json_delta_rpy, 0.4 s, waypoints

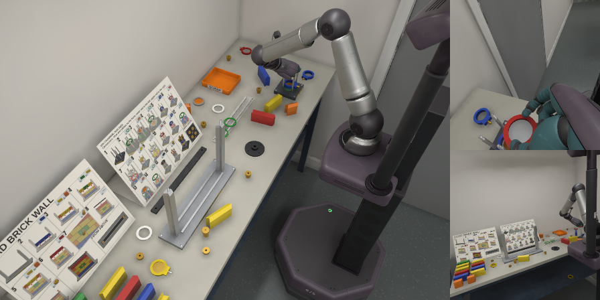R 453 -265 181, 20 -69 -70, -98 -15 -14, 23, tips 15 21 124, 15 74 125, 6 45 62, -10 43 56, -22 42 50. Base. Camera 1 1083 1258, 32 -56 -76, -86 -50 0

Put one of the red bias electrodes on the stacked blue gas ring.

{"arm": {"position": {"x": 6.8, "y": -60.3, "z": -9.9}, "rotation": {"roll": 0.4, "pitch": -2.0, "yaw": -13.4}, "grip": 0.08, "thumb": {"thumb_x": 1.0, "thumb_y": 13.4, "thumb_z": -2.9}, "index": {"index_x": 1.1, "index_y": -12.4, "index_z": -2.8}, "middle": {"middle_x": 0.0, "middle_y": 0.0, "middle_z": -0.1}, "ring": {"ring_x": -0.1, "ring_y": 0.1, "ring_z": -0.2}, "little": {"little_x": 0.0, "little_y": -0.5, "little_z": 0.4}}, "base": {"forward": -0.1, "left": 0.1, "turn_left": 0.0}}
